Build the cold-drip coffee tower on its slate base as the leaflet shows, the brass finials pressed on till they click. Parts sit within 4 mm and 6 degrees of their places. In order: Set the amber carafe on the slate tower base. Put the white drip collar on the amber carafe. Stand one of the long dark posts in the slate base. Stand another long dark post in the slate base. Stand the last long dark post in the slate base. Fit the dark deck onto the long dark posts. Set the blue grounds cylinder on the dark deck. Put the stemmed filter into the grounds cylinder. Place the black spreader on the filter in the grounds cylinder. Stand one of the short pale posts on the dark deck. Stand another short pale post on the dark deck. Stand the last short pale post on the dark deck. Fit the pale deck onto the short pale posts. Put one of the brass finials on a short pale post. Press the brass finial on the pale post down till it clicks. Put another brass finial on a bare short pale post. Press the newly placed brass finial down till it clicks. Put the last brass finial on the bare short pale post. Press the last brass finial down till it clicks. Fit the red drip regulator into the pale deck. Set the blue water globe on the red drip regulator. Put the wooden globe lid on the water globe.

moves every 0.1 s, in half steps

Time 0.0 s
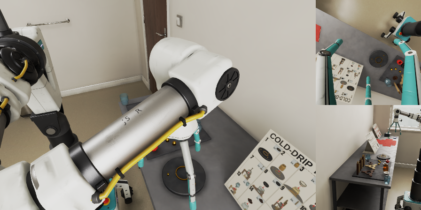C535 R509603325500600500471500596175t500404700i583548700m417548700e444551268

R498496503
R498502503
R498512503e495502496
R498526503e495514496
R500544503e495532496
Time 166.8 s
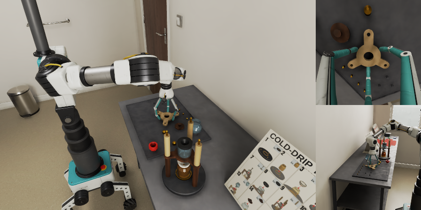C535 R507676474499600500423499564078t500455700i540523699m461522700e486564397

Rt500515498i481489497m518490497
Rt500525495i469483493m529483493
Rt500526494i466481491m533481491
Rt500524495
Ri467480491
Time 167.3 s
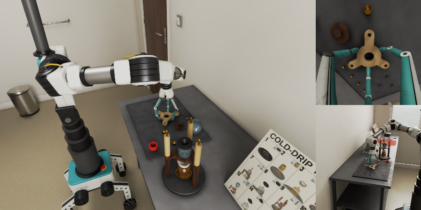C535 R507676474499600500423499564073t500460698i538523699m461522699e486564397

Rm534481491
Rm534482491
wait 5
Rm534483492
hold
hold
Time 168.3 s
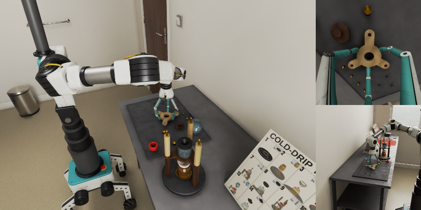C535 R507676474499600500423499564073t500460698i538523699m462522699e486564397

R497478500
R497456500
R499422502500496497500e489462485
R497396500500494497500e483448480
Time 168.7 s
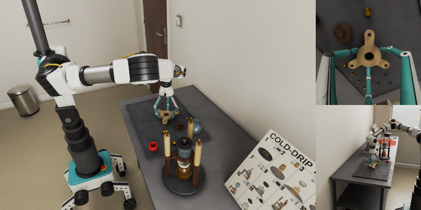C535 R507671474500600500423500564073t500460698i538523699m462523699e485561396

R499372494500490500500
R498360483500486500500i465482491m534482491
R503358466499480502500
R505360447500476500500t500522496i464483491m533481491
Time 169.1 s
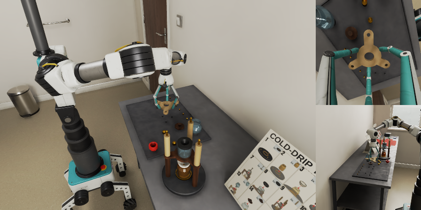C535 R507651472500600500419500559073t500460698i539522699m463524699e481552390

R507368430499474502500
R509378414500472500500e453470419
R511388402499472502500
R513396394500470500500
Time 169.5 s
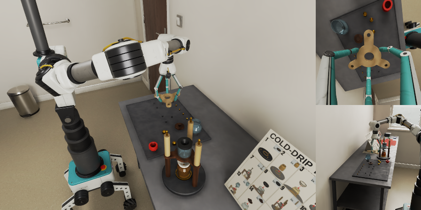C535 R509632460500600500411500546073t500460698i538522699m462523699e474547378

R512404385500470500500i464484491
R515410379500470500500
R514418374497472500500
R516424372497472500500e446512424
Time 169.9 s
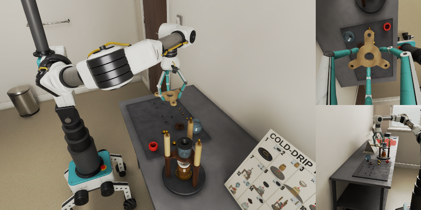C535 R512618442500600501405500532073t500460698i538523699m462523699e466547364

R515428369497472500500e445514428
R515432367498472499500e446514434
R516434365498472499500i466481491m535484491
R516436365497472500500
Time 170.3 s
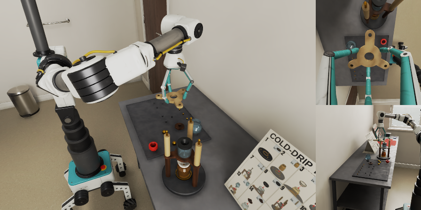C535 R515608421500600501402500517073t500460698i537524699m461522699e458549354

R516438365499470502500
R516440365499470502500
R518444364500472500500i466482491m536485491
R516454362498476499500
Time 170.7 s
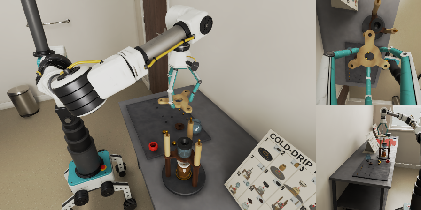C535 R518599400500600501400500502073t500460698i538524699m462522699e452553347

R516474365498480499500e467522467
R514498374497484500500e472526471
R509530398497488500500e472532471
R507552430
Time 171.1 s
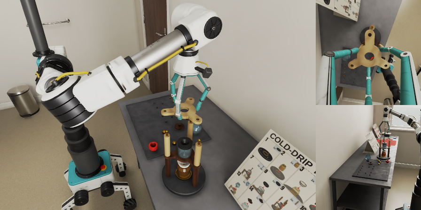C535 R521597380500600501400500492073t500460698i538524699m462523699e447556342

R502560460
R500552482
R498536496
R497522500
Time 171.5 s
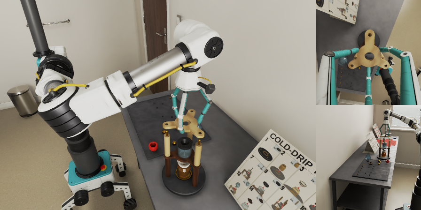C535 R522606375500600500400500491073t500460698i538524699m462523699e445561339

hold
hold
hold
Rt500521496m536485491
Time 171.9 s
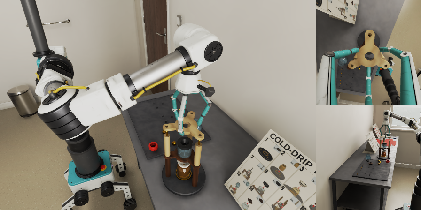C535 R522608375500600500400500491073t500460698i538524699m462523699e445562339

hold
hold
R496498502500498500500
R495502503
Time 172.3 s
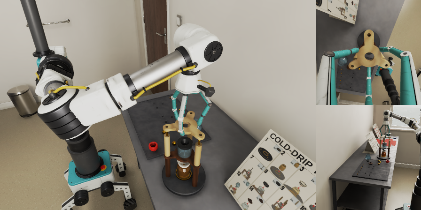C535 R522608375500600500400500490073t500460698i538522699m463524699e445562339

R495506503499496502500i464484491m535484491
R496510505
R497512503
R497512503
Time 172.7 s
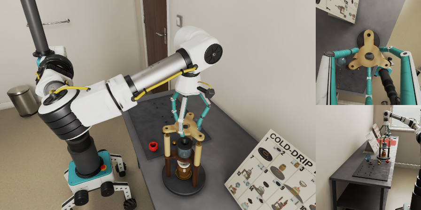C535 R522610375499600499401499489073t500460698i538523699m463524699e445562339

R497512500i464486490m534483491
R497512500
R497514500
R497498500
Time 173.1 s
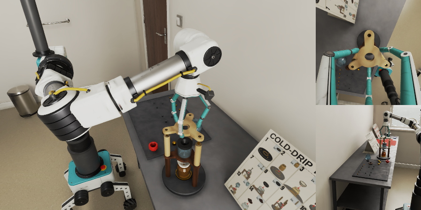C535 R522611375500600499401500489073t500461698i538524699m462525699e445563339

hold
hold
R497494503t500519497i464485491
hold
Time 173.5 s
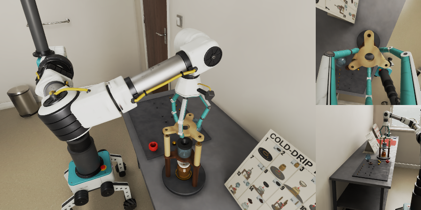C535 R522611375499600499401499489073t500461698i537524699m462525699e445563339

hold
hold
R496490502
R496484502i463486491m535482491
R496480502
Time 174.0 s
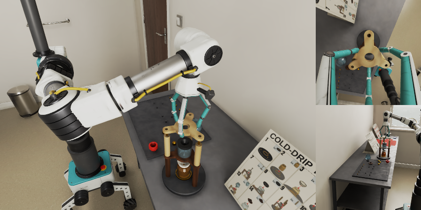C535 R522610375499600499401499489073t500461698i537524699m461525699e445562339

R496482502
hold
hold
hold
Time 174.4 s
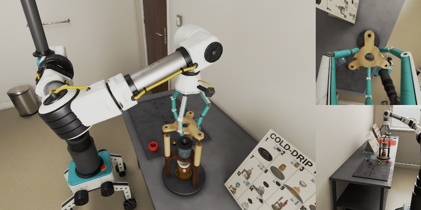C535 R522608375499600499401499489073t500461698i537524699m461524699e445562339

hold
R499498502500502500500
R500500500500504503500
R501504498499506504500
R498508499499504504500
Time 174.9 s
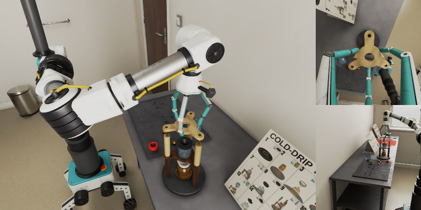C535 R522609375498600499400498491073t500461698i537524699m461524699e446562340

R497512500
R497514500
R497514500
R497514500i463485490m536484491
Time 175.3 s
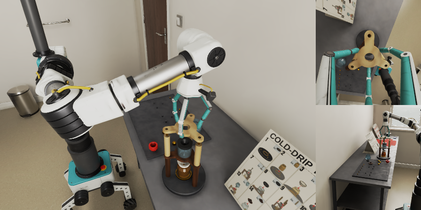C535 R522611375497600499400497491073t500461698i537524699m461524699e446562340

R496512502
R496512502
R497512503
R497514503
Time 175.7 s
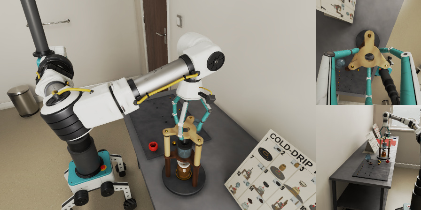C535 R522614375497600499400497491073t500461698i537525699m461525699e445563339

R497514503
R496512502
hold
hold
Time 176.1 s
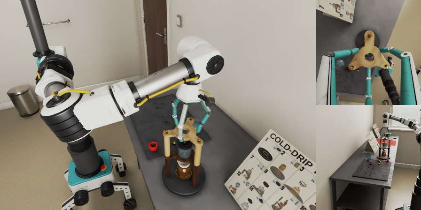C535 R522616375497600499400497491073t500461698i537525699m461525699e445564339

hold
Rt500518498m537484491
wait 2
Rt500513498i474490495m526488495
Rt500504499i492497499m508497499
Rt500499500i501500500m499500500
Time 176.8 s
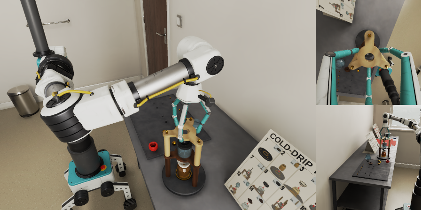C535 R522616375497600499400497491075t500460699i537525699m460525699e445564339

Rt500499500i501501500m499500500
Rt500498500i501501500m499501500
Rt500498500i501501500m499501500
Rt500492500i505502500m495503500
Rt500490500i507502500m494503500
Ri505500500m496501500
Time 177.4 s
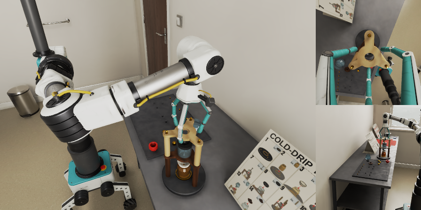C535 R522616375497600499400497491090t500451699i543527699m454528699e445564339

Rm500499500
R499494502t500496500i503500500m499499500
R497482500
R497464503t500505500i497498500m503498500
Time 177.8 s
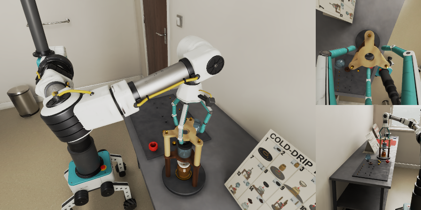C535 R522616375497600499400497491095t500446699i547527699m453528699e445564339

R495442512500502500500t500512500i491495500m508495500
R491426529500504500500t500513500i489494500m511494500
R486428564500510500500t500512500i490494500m510494500e516460521
R482438597500516500500t500512500i490494500m510494500
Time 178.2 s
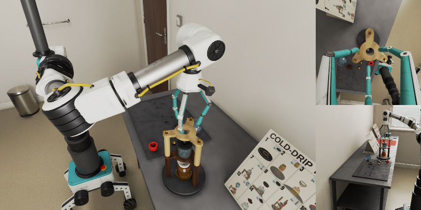C535 R521607378497600499400497493069t500461699i536521699m463521699e447560341

R476452626500522497500t500511500i490494500m510494500
R474464640500526497500t500511500i490494500m510494500
R471482647501530498500t500504500i490494500m510494500
R472504646501530498500t500504500i496498500m504498500
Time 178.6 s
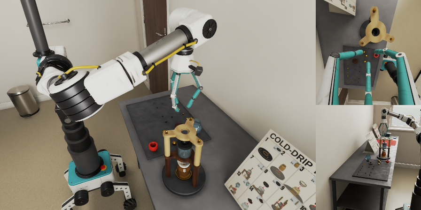C535 R518600398498600499400498506040t500474699i523513699m476514699e452553346

R474538634500532500500t500503500i497498500m504498500e535482537
R478572617501532498500t500504499i496498499m504498499e531498528
R482606587501532498500t500511497i485492496m515491496e524512518
R487628559501532498500t500502499i497498499m503498499
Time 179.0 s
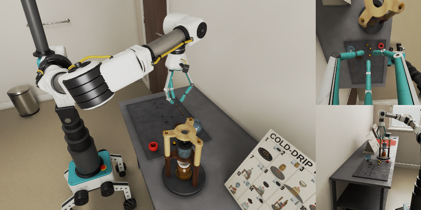C535 R515609417499600499403499523024t500480698i515509698m484509698e457551352

R490642534501532498500t500509498i490494497m511494497
R493646518501532498500t500494503i508504503m492504503
R494650508501532498500
R495650503501532498500t500493502i509505503
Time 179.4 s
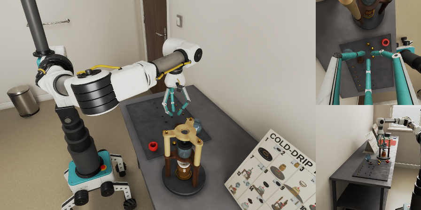C535 R514632421499600499408499539027t500479699i517510699m483510699e459557352

R496650502501528498500
R496648502501524498500
R496638502501518498500
R497620500
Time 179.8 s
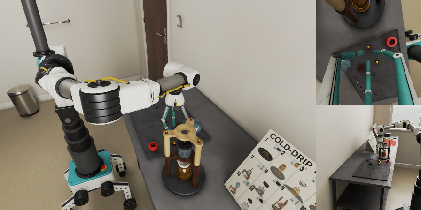C535 R514655421499600500414499551032t500477699i520511700m480511700e461565352

R497592500500506497500
R497566500
R496542502
R496524502
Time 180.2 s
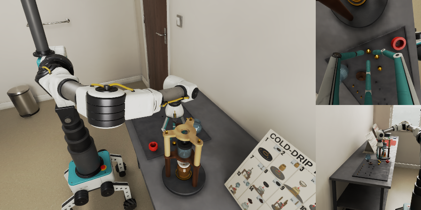C535 R514668421500600500415500553032t500477699i520511700m480511700e463569353

hold
hold
hold
hold
R497516500
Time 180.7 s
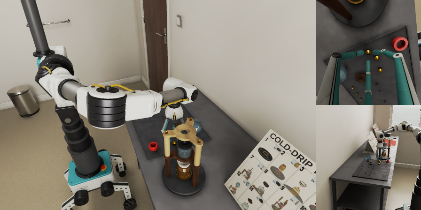C535 R514669421500600500415500553032t500477699i520511700m480511700e463569353

R497532500e503526500
R497542500e504532501
R497542500
R499530502
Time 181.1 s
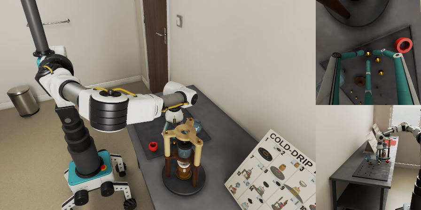C535 R514675421500600500415500553032t500477699i520511700m480511700e464573353

R499520502
R499510502
hold
hold
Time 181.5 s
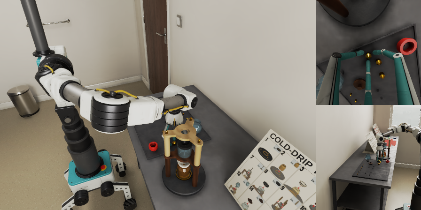C535 R514678421500600500415500553032t500477699i520511700m480511700e464574354

Rt500503500i497499500m503499500
Rt500505500i495497500m505498500
Rt500505500m505498500
Rt500505500i495497500m505497500
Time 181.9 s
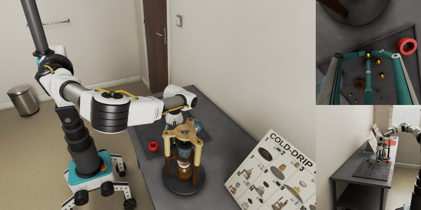C535 R514678421500600500415500553022t500483699i515509700m485509700e464574354

Rt500505500i495497500m505497500
Rt500505500i495497500m505497500
Rt500501499i498499499m502499499
Rt500505498i493496497m507496497
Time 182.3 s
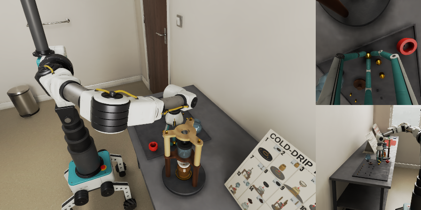C535 R514678421500600500415500553016t500485700i513507700m487508700e464574354

Rt500509497i488493495m512493495
Rt500511496i486492494m515491494
hold
hold
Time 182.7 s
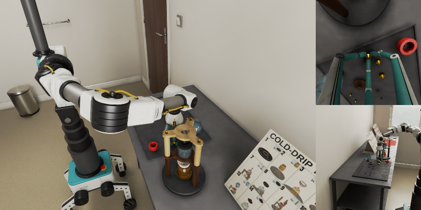C535 R514678421500600500415500553014t500487698i511506699m488507700e464574354

Rt500509497
Ri486494495
hold
hold
R497480500
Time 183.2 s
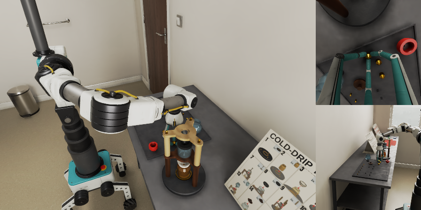C535 R514678421500600500415500553014t500487698i511506699m488507700e464574354

R497458500
R499424502500502500500
R497394503500504500500
R497372503500508500500
